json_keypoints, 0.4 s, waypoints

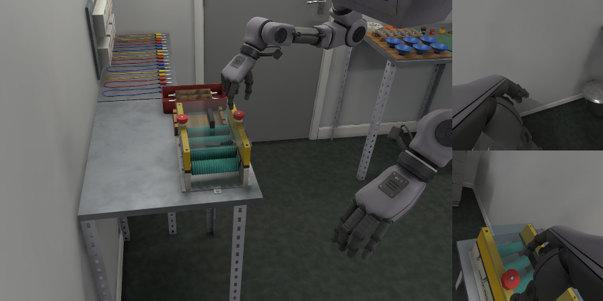R 263 -249 221, 0 0 -100, 96 29 0, 43, tips 15 6 124, 24 86 126, 5 44 74, -11 40 66, -27 37 60. L 355 387 285, 0 0 -100, -100 0 0, 96, tips 15 12 123, 26 -105 124, 5 -106 125, -16 -106 122, -40 -102 103. Base. Camera 840 729 836, -39 -71 -58, -88 47 2
{"right": {"points": [262.9, -249.4, 341.0, 232.6, -258.7, 221.0, 293.3, -240.0, 221.0], "thumb": [14.7, 6.2, 123.9], "index": [24.0, 85.8, 125.6], "middle": [5.0, 43.5, 74.2], "ring": [-11.3, 40.2, 66.0], "little": [-27.0, 37.4, 59.5]}, "left": {"points": [355.2, 387.2, 405.2, 297.2, 387.1, 285.2, 413.2, 387.0, 285.2], "thumb": [15.0, 12.0, 123.1], "index": [25.9, -105.4, 124.4], "middle": [5.0, -106.2, 125.3], "ring": [-16.1, -106.3, 121.7], "little": [-39.7, -102.0, 103.2]}, "base": [0.0, 0.0, 0.000]}

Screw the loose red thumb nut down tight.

{"right": {"points": [263.4, -249.0, 363.9, 232.9, -258.2, 243.9, 293.7, -239.5, 243.9], "thumb": [14.8, 6.3, 123.9], "index": [24.2, 86.3, 125.6], "middle": [5.0, 43.7, 73.6], "ring": [-11.3, 40.2, 66.1], "little": [-27.0, 37.4, 59.6]}, "left": {"points": [355.3, 387.2, 428.7, 297.3, 387.1, 308.7, 413.3, 387.1, 308.7]}, "base": [-0.2, 0.1, 0.000]}
